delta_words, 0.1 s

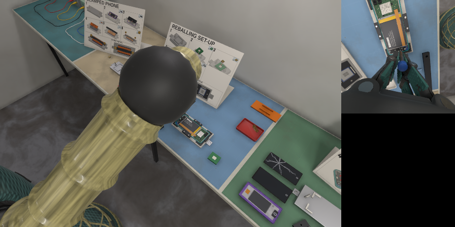R 41 762 578, -1 100 0, -97 -1 -24, 8. Base. Camera 856, -1 81 58, 100 1 0

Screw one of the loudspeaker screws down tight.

R right 3 down 1 away 1 cw 9 close 2 B500500500
